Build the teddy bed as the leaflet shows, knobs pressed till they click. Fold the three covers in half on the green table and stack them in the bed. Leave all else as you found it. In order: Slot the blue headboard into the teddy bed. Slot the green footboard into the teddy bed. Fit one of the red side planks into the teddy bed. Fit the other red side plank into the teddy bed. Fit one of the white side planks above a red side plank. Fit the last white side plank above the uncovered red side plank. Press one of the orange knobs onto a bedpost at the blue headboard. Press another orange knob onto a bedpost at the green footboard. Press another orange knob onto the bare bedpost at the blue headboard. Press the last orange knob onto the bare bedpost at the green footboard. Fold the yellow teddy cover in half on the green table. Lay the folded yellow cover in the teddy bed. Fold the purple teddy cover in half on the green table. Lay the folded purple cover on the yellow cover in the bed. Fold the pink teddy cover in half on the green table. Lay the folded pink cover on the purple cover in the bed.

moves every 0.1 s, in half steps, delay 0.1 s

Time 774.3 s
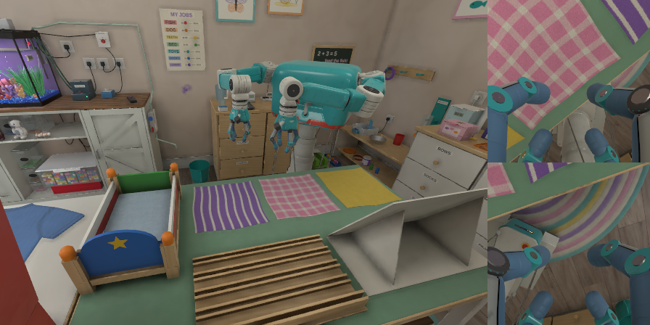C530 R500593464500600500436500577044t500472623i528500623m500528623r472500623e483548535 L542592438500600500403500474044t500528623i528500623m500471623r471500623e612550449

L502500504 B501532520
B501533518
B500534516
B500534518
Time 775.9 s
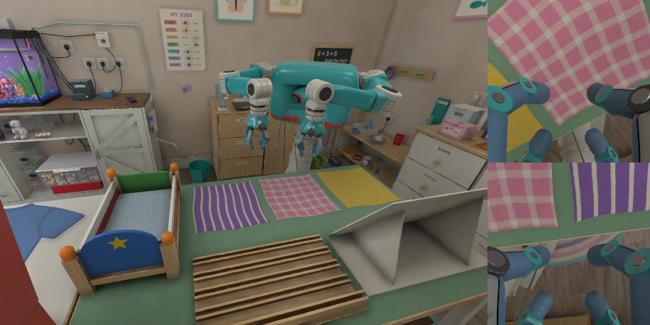C530 R518592446500600500422500563044t500472623i528500623m500529623r472500623e488548512 L563592428500600500410500457044t500528623i528500623m500471623r471500623e631550452

B499543501
B499543508
B499543506
B498543503
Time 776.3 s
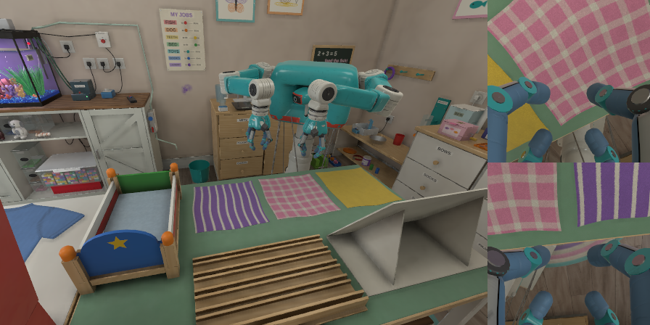C530 R519592445500600500422500562044t500472623i528500623m500529623r472500623e488548511 L565592428500600500410500456044t500528623i528500623m500471623r471500623e632550453

hold
L500500503
hold
hold
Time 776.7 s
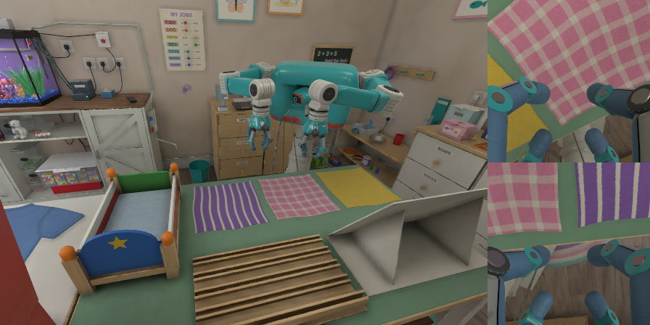C530 R519592445500600500422500562044t500472623i528500623m500529623r472500623e488548511 L565592427500600500411500455044t500528623i528500623m500471623r471500623e632550453

hold
hold
hold
hold
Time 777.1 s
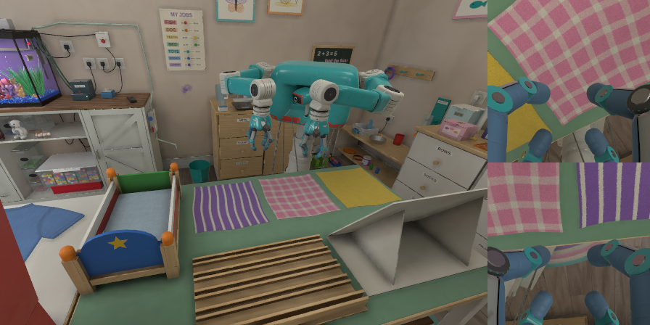C530 R519592445500600500421500562044t500472623i528500623m500529623r472500623e488548510 L565592427500600500411500455044t500528623i528500623m500471623r471500623e632550453

hold
B500500500
hold
hold
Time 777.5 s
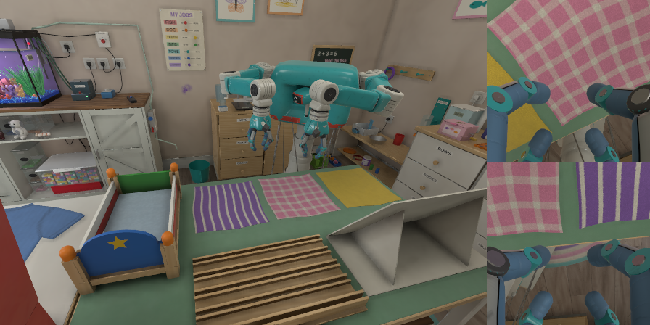C530 R519592445500600500422500562044t500472623i528500623m500528623r472500623e488548510 L565592427500600500410500456044t500528623i528500623m500471623r471500623e631550453

hold
hold
hold
hold
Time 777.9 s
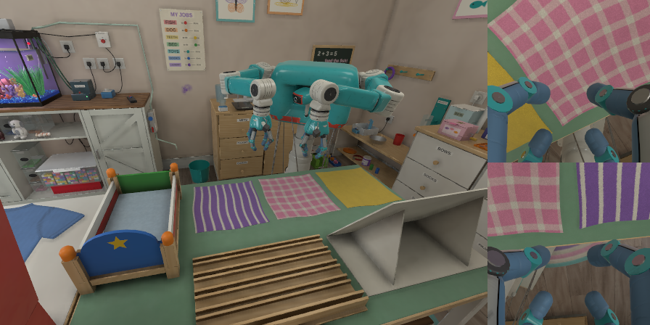C530 R519592444500600500421500562044t500472623i528500623m500529623r472500623e488548510 L565592427500600500411500455044t500528623i528500623m500471623r471500623e632550453

hold
hold
hold
hold
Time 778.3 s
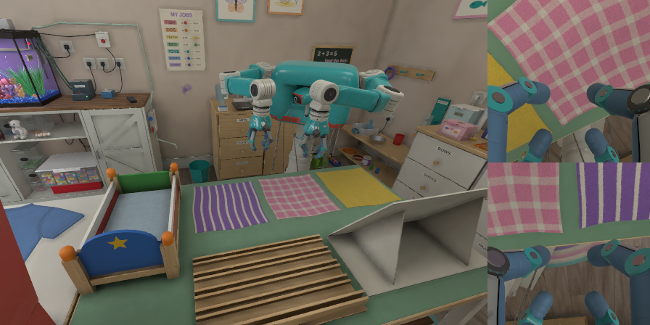C530 R519592444500600500421500562044t500472623i528500623m500529623r472500623e488548510 L565592427500600500411500455044t500528623i528500623m500471623r471500623e632550453

hold
hold
hold
hold
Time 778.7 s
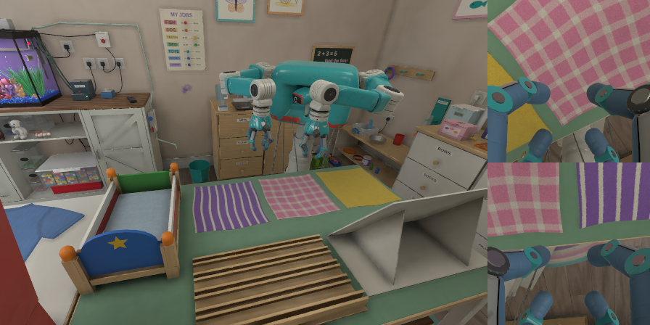C530 R519592444500600500421500562044t500472623i528500623m500529623r472500623e488548510 L565592427500600500411500455044t500528623i528500623m500471623r471500623e632550453

hold
B493500500
B480500500
B469499504
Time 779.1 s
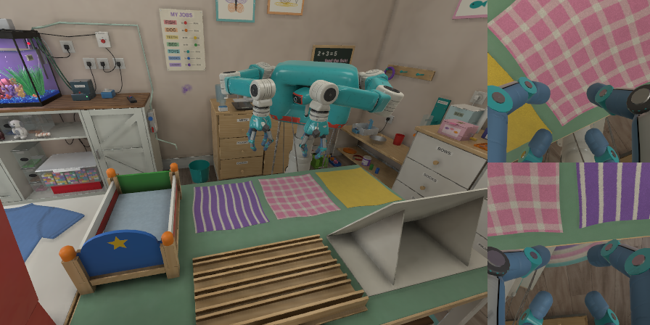C530 R519593445500600501422500562044t500472623i528500623m500529623r472500623e488548512 L565592428500600500410500455044t500528623i528500623m500471623r471500623e632550454

B467499508
B476499507
B489499509
B497499516
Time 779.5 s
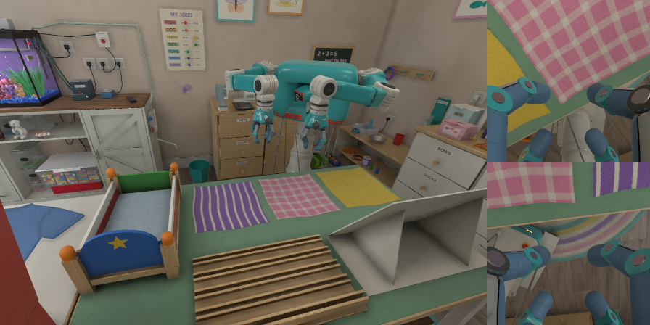C530 R524591460500600499422500563044t500472623i528500623m500529623r472500623e493548524 L569590442500600499410499456044t500528623i528500623m500471623r471500623e636550465

B500499526
B500499538
R505494511 L505494511 B500501545
B500503551
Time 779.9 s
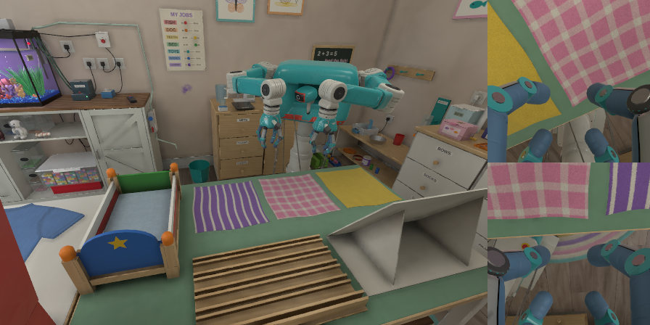C530 R532593452500600501417500556044t500472623i528500623m500529623r472500623e496548516 L579593438500600500414500449044t500528623i528500623m500471623r471500623e644550469

L502504497 B500505562
R503506495 B499506575
B499509576
R503498502 B499513569
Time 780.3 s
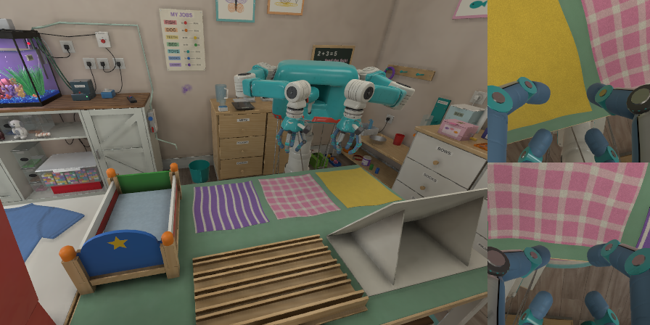C530 R553593442500600500408500540044t500472623i528500623m500529623r472500623e507548498 L603592436500600500425500434044t500528623i528500623m500471623r471500623e661550478

L498504499 B499516566
R498504499 B499519560
B499523552
B498526544
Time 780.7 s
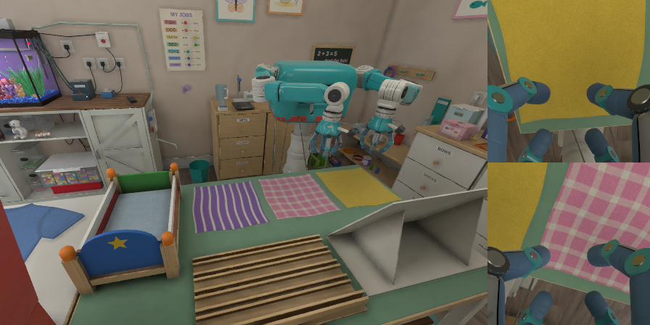C530 R582592433500600500402500519044t500472623i528500623m500529623r472500623e525548477 L631592439500600500441500419044t500528623i528500623m500471623r471500623e678550493

B497528534
L497502500 B497531523
R494500501 B496532520
L499500502 B498533510
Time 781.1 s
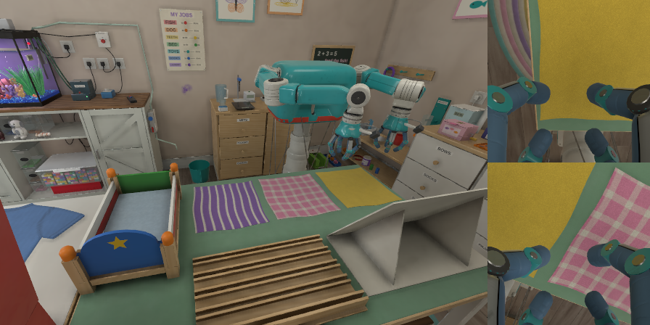C530 R597593431500600500400500508044t500472623i528500623m500529623r472500623e534548468 L644592442500600500451500413044t500528623i528500623m500471623r471500623e686550501

B509533507
B525534500
L501508491 B537534487
R496510488 B538533483
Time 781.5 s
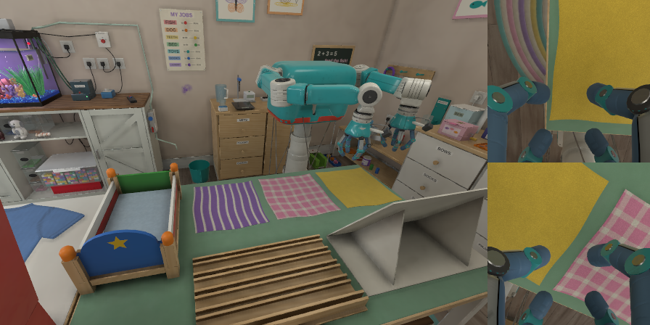C530 R604591427500600500400500503044t500472623i528500623m500529623r472500623e540548460 L652591441500600499455499411044t500528623i528500623m500471623r471500623e690550500

B530533481
B516533477
hold
hold
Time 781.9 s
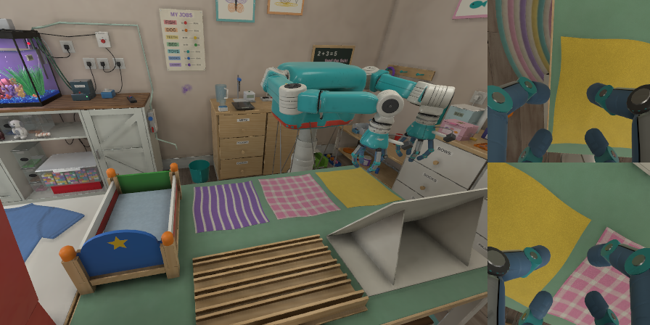C530 R608593413500600501400500503044t500472623i528500623m500529623r472500623e543548448 L655593426500600501455500411044t500528623i529500623m500471623r471500623e693550487

hold
hold
hold
hold
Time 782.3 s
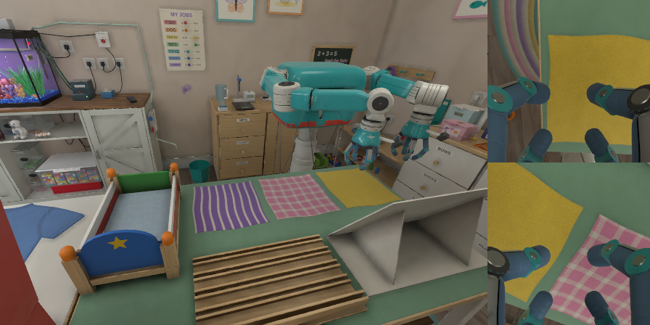C530 R604593413500600501400500506044t500472623i528500623m500529623r472500623e541548450 L652592426500600500453500412044t500528623i529500623m500471623r471500623e692550485

hold
hold
hold
R499510504500504500500 L499510502 B500500500
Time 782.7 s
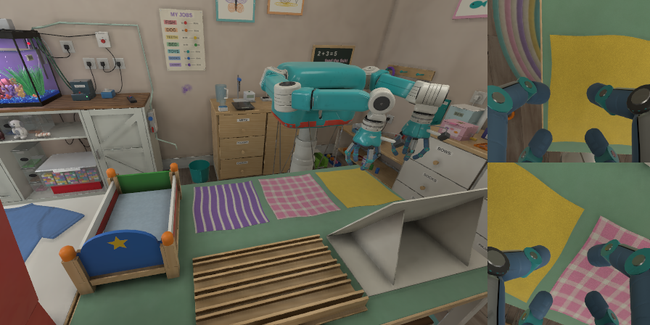C530 R604593414500600500400500505044t500472623i528500623m500529623r472500623e541548450 L652592426500600500453500412044t500528623i529500623m500471623r471500623e692550485

R501518506500508500500 L500520503
R507534505500514500500 L504534501500502500500
R506546502500520500500 L503544500
R505554503500522500500 L503554500500502500500
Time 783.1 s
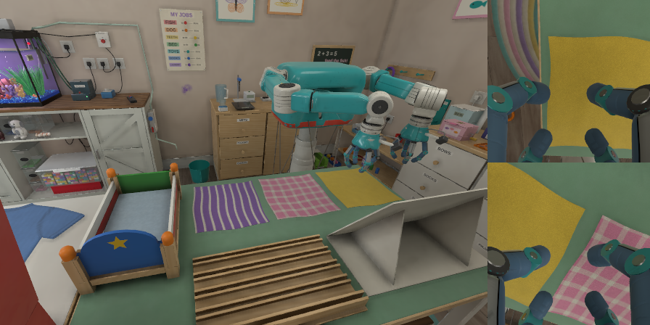C530 R604596414500600500401500512044t500472623i528500623m500529623r472500623e541550450 L652596426500600500452500412044t500528623i529500623m500471623r471500623e692552485

R507558505497526500500 L504560501
R507560505499528502500 L504564501500502500500
R505562503500528500500 L503564500500504500500
R502562504498526499500 L500564500498504499500
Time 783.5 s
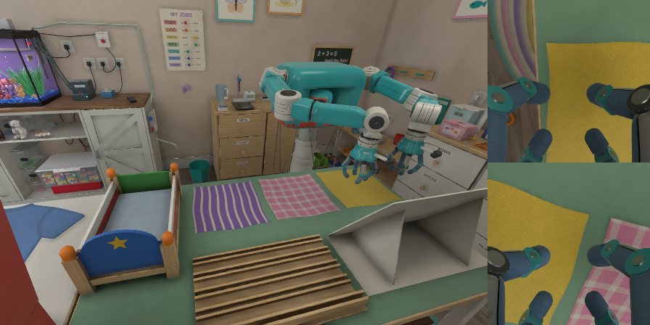C530 R606609415500600500405500531044t500472623i528500623m500529623r472500623e543556451 L653609426500600500451500413044t500528623i529500623m500471623r471500623e692559486

R501562506498526499500 L499562502
R499562504500524500500 L500564500500502500500
R499560502500518500500 L500562500
R499556502 L497556500500502500500
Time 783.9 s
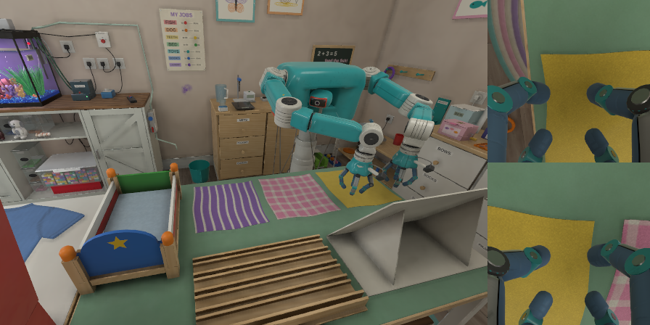C530 R607622415500600500413500549044t500472623i528500623m500529623r472500623e544563452 L653622425500600500449500414044t500528623i529500623m500471623r471500623e690565487

R499548502500502500500 L497548500
R499536502 L499538502
R499526502 L500526500
R499514502
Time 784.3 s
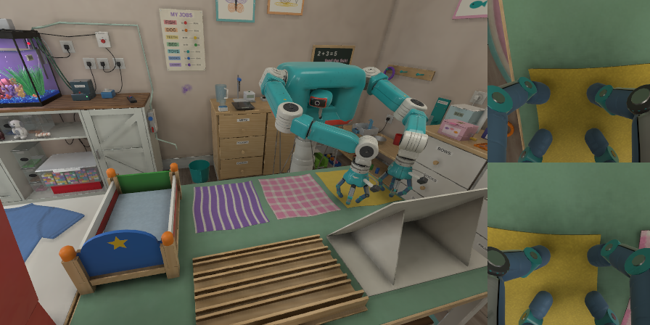C530 R607633415500600500414500552044t500472623i528500623m500529623r472500623e546569453 L653633425500600500448500414044t500528623i529500623m500471623r471500623e687570488

L499504502
hold
hold
L500504503
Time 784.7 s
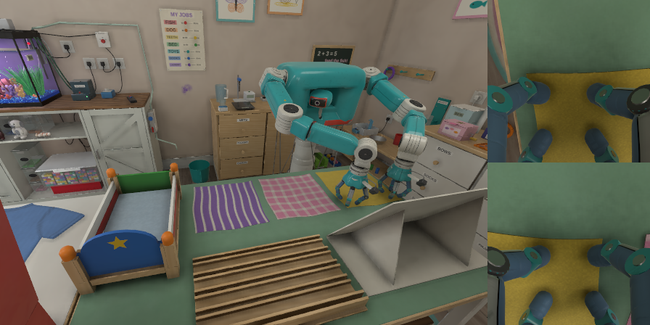C530 R606634415500600500414500552044t500472623i529500623m500529623r472500623e546569453 L653635425500600500448500414044t500528623i529500623m500471623r471500623e687571488

R499504502 L499506502
R499506502 L499506502
R499508502 L499506502
L502508501
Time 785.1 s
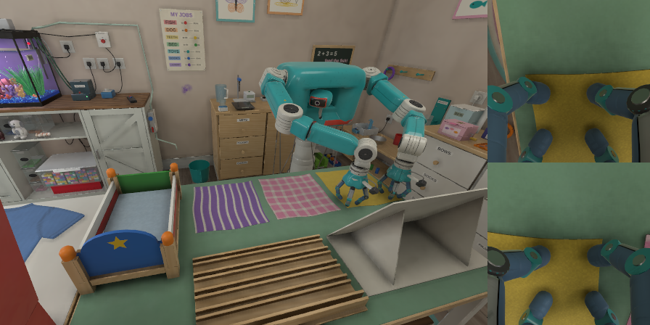C530 R606634415500600500414500552044t500472623i528500623m500528623r472500623e546569453 L653635425500600500448500414044t500528623i529500623m500471623r471500623e687571488

Rt500499501 L500510500
L500510500t500501500
Ri501500501
Rm500501501
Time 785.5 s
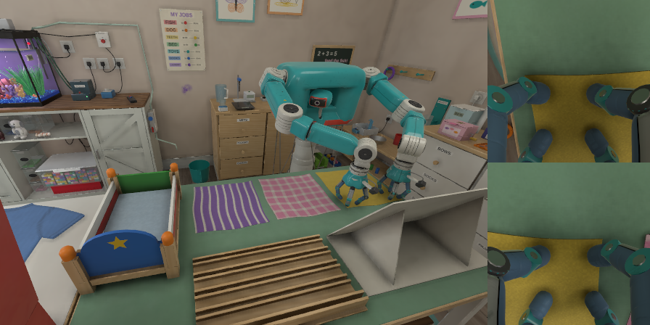C530 R606634415500600500414500552044t500472623i528500623m500528623r471500623e546569453 L653636425500600500448500414044t500528623i528500623m500471623r472500623e686571488

L500508500
Rt500504499i494500499m500494499r506500499 Lt500496499i494500499m500505499r506500499
R502510501t500513495i482500493m500482493r518500493 Lt500486495i480500492m500520493r521500492
Rt500520491i472500487m500473487r527500487 Lt500476488i468500482m500532483r533500482
